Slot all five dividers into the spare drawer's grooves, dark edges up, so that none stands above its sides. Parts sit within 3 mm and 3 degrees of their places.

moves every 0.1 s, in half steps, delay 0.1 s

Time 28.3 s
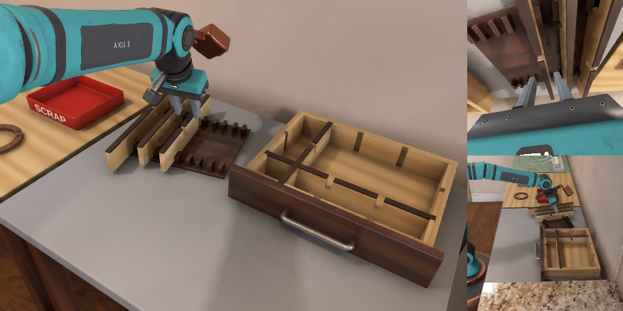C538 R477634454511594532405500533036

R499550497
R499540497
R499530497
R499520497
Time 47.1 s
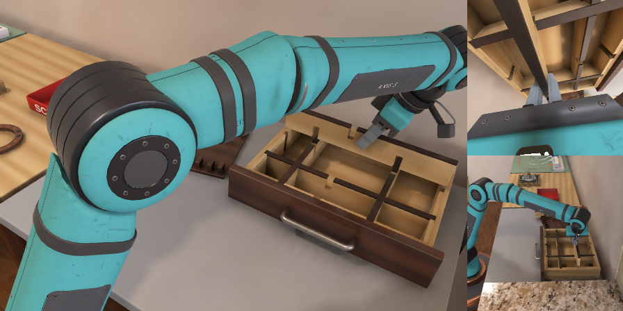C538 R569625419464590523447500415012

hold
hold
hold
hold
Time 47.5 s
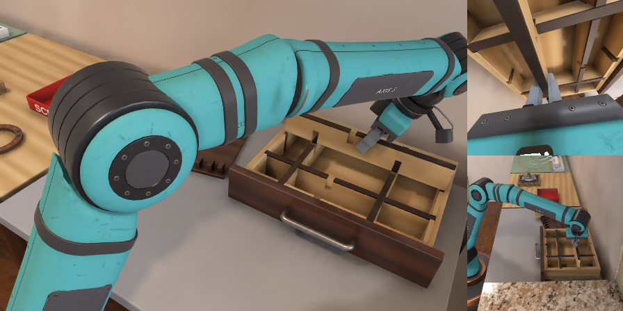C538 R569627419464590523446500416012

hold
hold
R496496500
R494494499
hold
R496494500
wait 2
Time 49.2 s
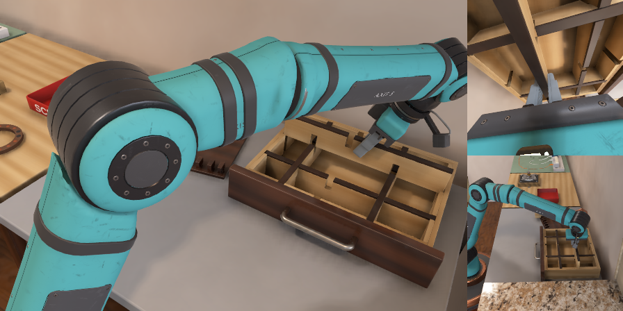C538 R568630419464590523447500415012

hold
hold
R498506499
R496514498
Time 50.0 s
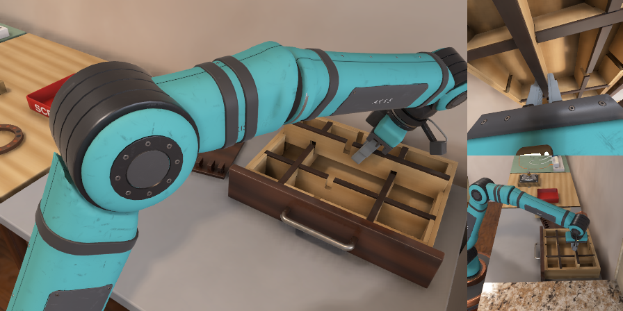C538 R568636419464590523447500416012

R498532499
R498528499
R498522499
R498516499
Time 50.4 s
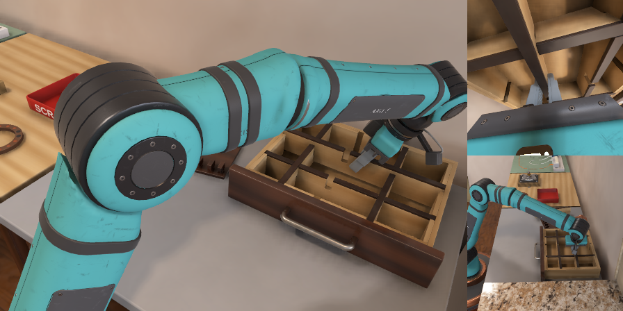C538 R568641419464590523447500415012

R498510499
R498504499
hold
hold
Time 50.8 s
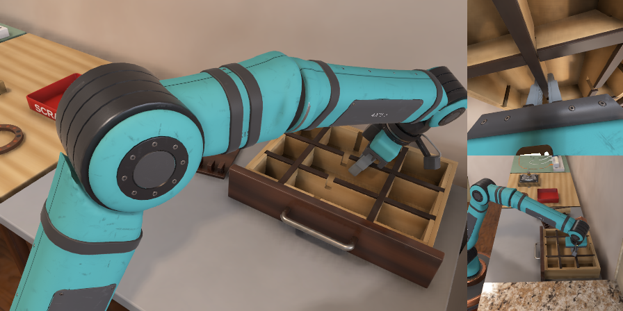C538 R568642419464591523447500416012

hold
hold
R496498498500500500524
hold
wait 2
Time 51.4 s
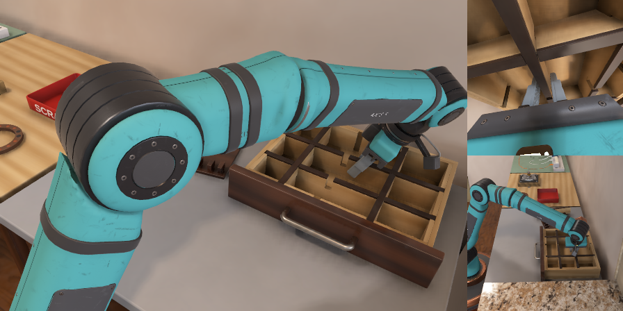C538 R568642419464591523447500415036

hold
hold
R498482499
R498466499
R498438499
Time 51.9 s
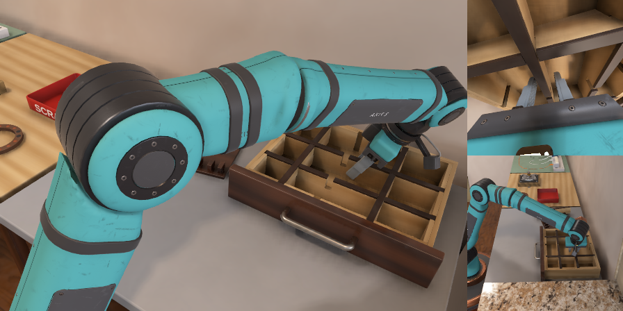C538 R568640419464590523447500415036

R495416502
R478396509500508500500
R454390517500516500500
R421408528500528500500
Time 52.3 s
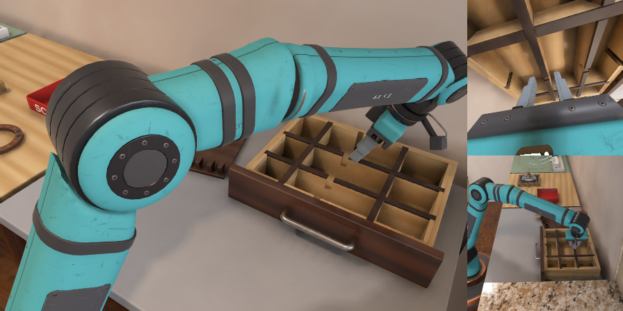C538 R566627420465591524444500417036

R394436539500538500500
R375462545500544500500
R366480550500548500500
R364490549501550498500
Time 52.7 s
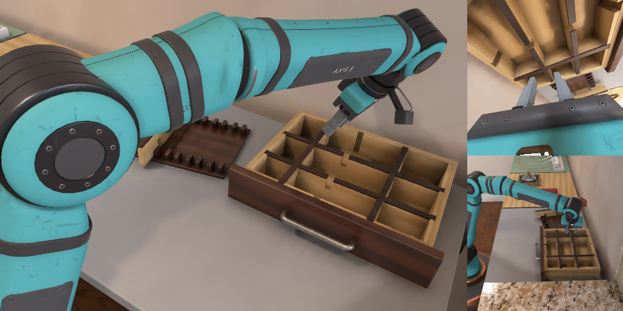C538 R549619427471591530427499431036

R363496551503550499500
R362496550503550499500
R362496550502550501500
R362496548502550501500
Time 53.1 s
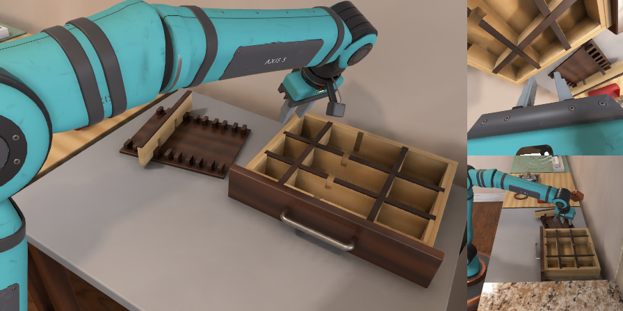C538 R528619435480591537411500454036

R362496548500550500500
R364498549501550498500
R364498549501550498500
R364496549503550499500
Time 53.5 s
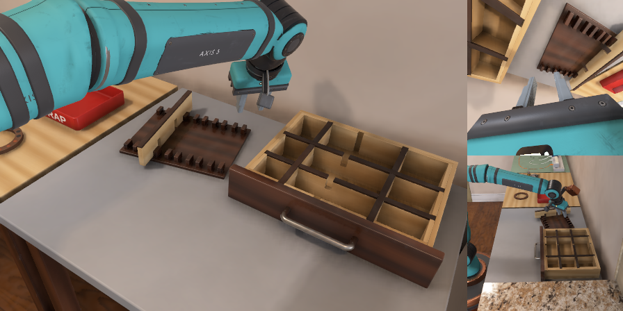C538 R506619443492591541402500480036

R363496546502550501500
R363496546502550501500
R363498546502548501500
R369506544502548501500
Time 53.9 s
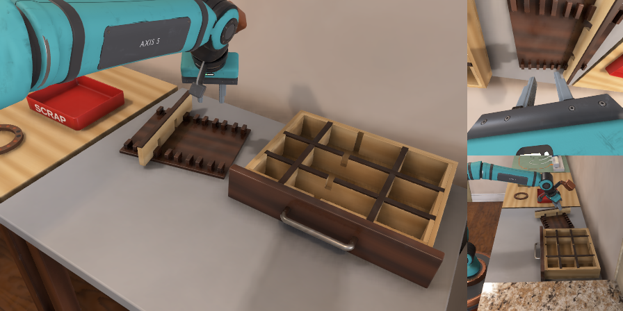C538 R485619451503591542400500507036

R377514542502546501500
R396526533500538500500
R420536525500528500500
R450538515500518500500
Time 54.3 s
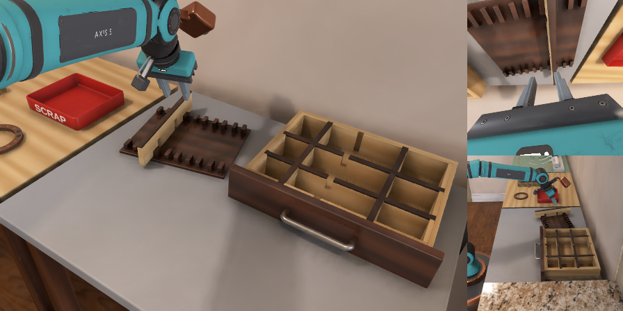C538 R468623457512591540404500529036

R471534508
R487526503
R496516500
R498508499
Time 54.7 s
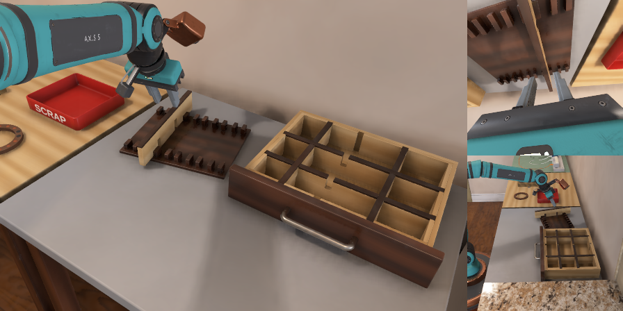C538 R465628459514591540405500533036

hold
hold
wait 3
R502498496
hold
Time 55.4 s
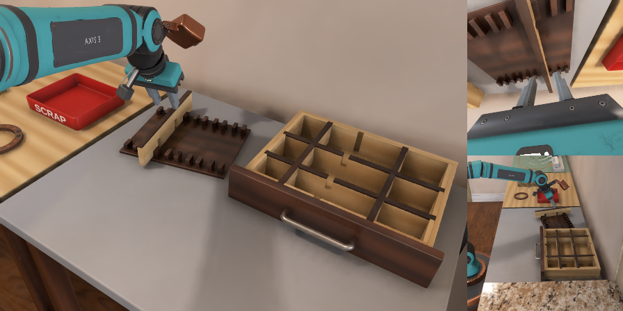C538 R465628459514591540405500533036

R502498496
hold
hold
R501510498
R501524498
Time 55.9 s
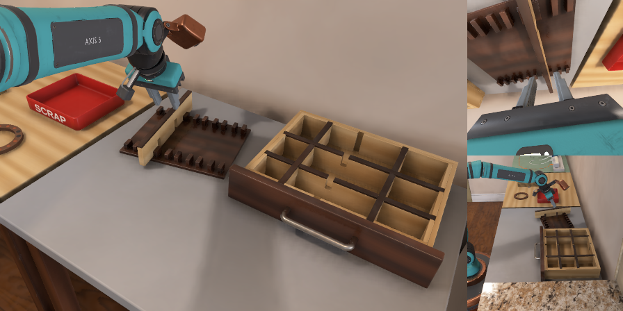C538 R465629458514591540405500533036

R501544498
R499556497
R499556497
R499550497
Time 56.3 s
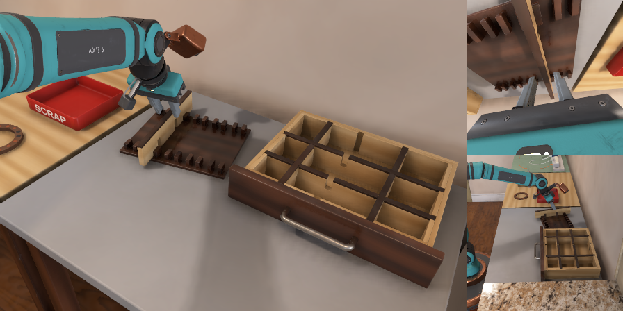C538 R465636458514591540405500533036

R501540498
R501532498
hold
R499510497
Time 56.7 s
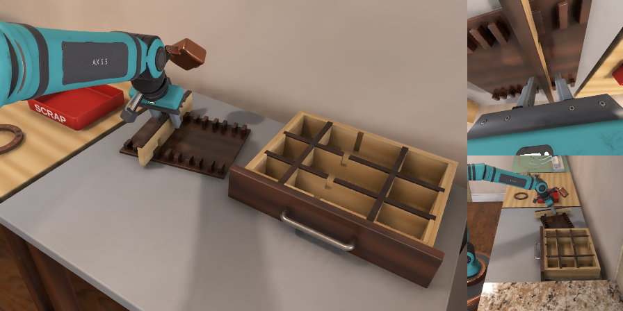C538 R465642458514591540405500533036

hold
R499498497502500501464
hold
hold
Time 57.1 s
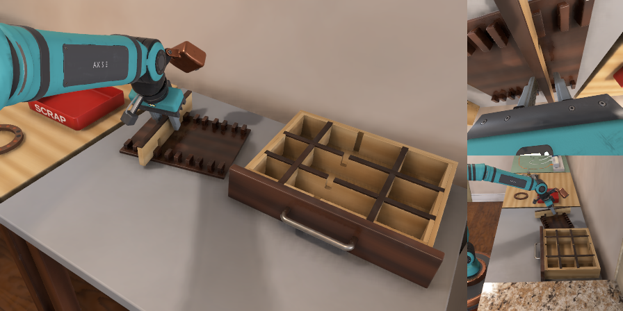C538 R465643458514591540405500533012

hold
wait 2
R500484500
R500468500
R499438497
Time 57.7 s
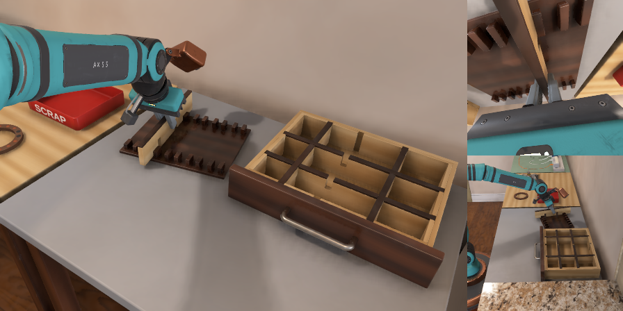C538 R465641458513591540405500533012

R502414496
R508386493500502500500
R523372489
R555384474500504500500
